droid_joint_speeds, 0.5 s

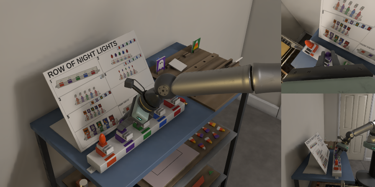R joints -46 64 -50 64 60 32 -19, 798 270 966, 63 10 -77, 15 -99 0, 21. Torso joints 538. Base. Camera 493 1015 1703, 24 -76 -61, -95 -30 0

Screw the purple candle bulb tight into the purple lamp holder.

[-0.03, 0.52, -0.79, -0.79, -0.44, 0.83, 2.04, 0.85, 0.000, 0.000, 0.000, 0.000]
